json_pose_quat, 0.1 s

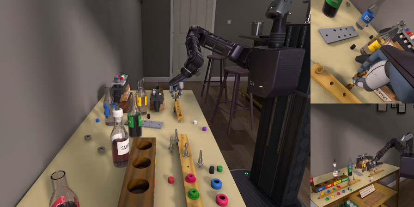R 489 -131 896, 1 0 -100, 98 -19 1, 3, tips 13 27 104, 13 49 105, 6 37 56, -9 35 49, -18 34 45. Base. Camera 870 830 1245, -26 -90 -35, -96 28 -1
{"arm": {"position": [0.489, -0.131, 0.896], "rotation": [0.004, 0.770, 0.638, 0.004], "gripper": 0.003, "thumb": [0.013, 0.027, 0.104], "index": [0.013, 0.049, 0.105], "middle": [0.006, 0.037, 0.056], "ring": [-0.009, 0.035, 0.049], "little": [-0.018, 0.034, 0.045]}, "base": [0.000, 0.000, 0.000]}

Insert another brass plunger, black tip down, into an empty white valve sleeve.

{"arm": {"position": [0.506, -0.170, 0.929], "rotation": [0.003, 0.727, 0.687, 0.004], "gripper": 0.000, "thumb": [0.014, 0.035, 0.102], "index": [0.014, 0.041, 0.103], "little": [-0.018, 0.034, 0.046]}}
